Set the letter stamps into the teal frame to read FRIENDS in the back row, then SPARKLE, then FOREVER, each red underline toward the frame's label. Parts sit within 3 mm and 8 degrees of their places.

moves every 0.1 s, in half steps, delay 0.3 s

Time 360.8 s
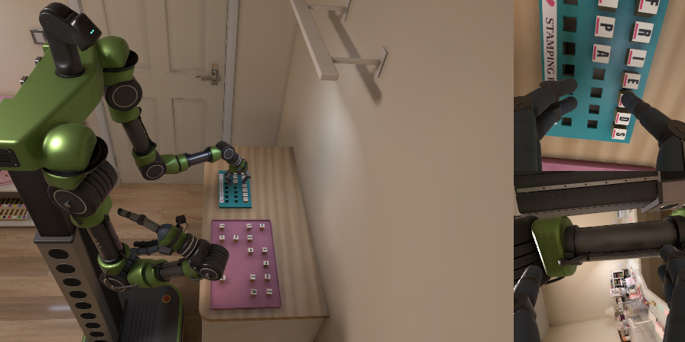C543 R435706399403511522510599497126t500425646i512574647m488574647e420764402 L505832573498600508599501514050t500534645i512467646m488467646e416763523

L503512476494496500500
hold
L498500498
hold
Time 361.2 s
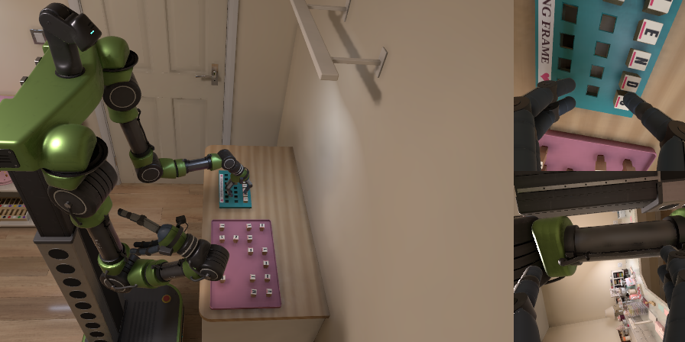C543 R436706399403511522510599497126t500425646i512574647m488574647e420764402 L508835560499600500598501522052t500535645i512466646m488466646e414763520

hold
hold
hold
hold
hold
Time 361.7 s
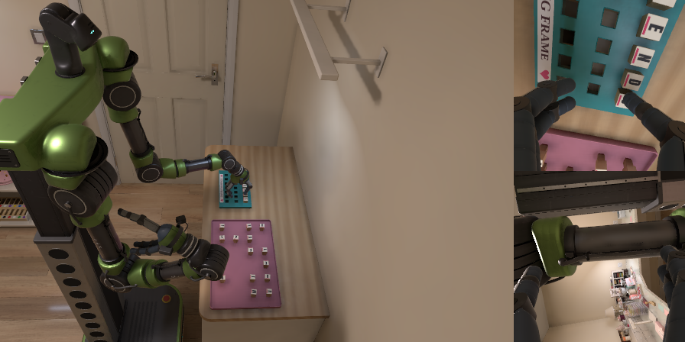C543 R435706399403511522510599497126t500425646i512574647m488574647e420764402 L508835560499600499598502522052t500535645i512466646m488466646e414763520

B501497500
B503487500
B507472500
L502496494 B510459500
B512449500
B513444499
